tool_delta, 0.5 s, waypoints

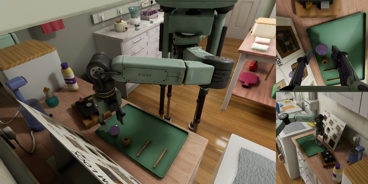R -125 469 418, 0 100 0, 79 0 61, 58. Base. Camera 549, -3 61 79, 100 6 0

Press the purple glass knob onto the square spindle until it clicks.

R499500511500500500500 B500500500
